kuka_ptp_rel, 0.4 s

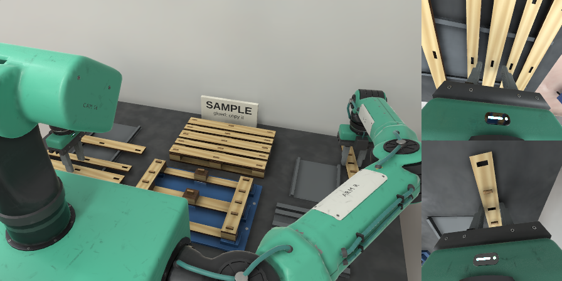R joints 92 36 -109 45 -76 79 -2, 769 -446 9, -1 0 -100, 16 -99 0, 35. L joints 90 68 -95 118 87 -85 -41, 494 343 42, 0 0 -100, -100 2 0, 45. Torso joints 549. Base. Camera -162 -291 731, 76 24 -60, 30 -96 -1

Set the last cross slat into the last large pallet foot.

R: PTP_REL {A1 3.50, A2 0.69, A3 0.50, A4 1.32, A5 -0.16, A6 3.52, A7 0.62}
R: GRIP(0.0)
